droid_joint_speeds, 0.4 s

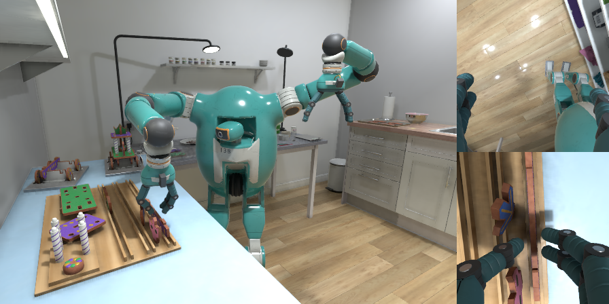R joints 98 41 -88 55 102 -96 -90, 558 -221 71, -22 -14 -97, -54 84 0, 19, tips 0 -19 146, 12 18 147, -12 17 147. L joints 139 99 -99 121 -57 100 -41, 316 314 299, 0 0 -100, 0 -100 0, 126, tips 0 75 145, 12 -74 147, -12 -74 147. Torso joints 476. Base. Camera 1250 3 414, -97 -3 -25, -3 100 0

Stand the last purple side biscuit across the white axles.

[-0.05, -0.03, -0.10, 0.00, 0.03, 0.15, -0.02, 0.85, 0.000, 0.000, 0.000, 0.000, 0.000, 0.000, 0.000, 0.000, 0.000, 0.00, 0.00, 0.00, 0.00, 0.00, 0.00, 0.00, 0.00, 0.000, 0.000, 0.000, 0.000, 0.000, 0.000, 0.000, 0.000, 0.000, 0.000, 0.000, 0.000, 0.000]
